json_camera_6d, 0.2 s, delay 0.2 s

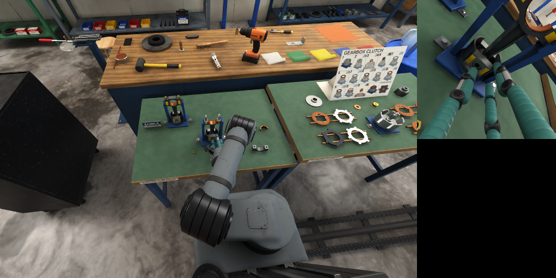R 47 4 951, -8 -53 84, -3 -84 -54, 36. Camera 858, 0 -55 -83
{"arm": {"position": [0.047, 0.004, 0.951], "rotation": [-0.996, 0.069, -0.051, -0.031, -0.842, -0.538], "gripper": 0.036}}

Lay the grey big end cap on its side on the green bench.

{"arm": {"position": [0.047, 0.006, 0.950], "rotation": [-0.996, 0.069, -0.051, -0.031, -0.842, -0.539], "gripper": 0.036}}
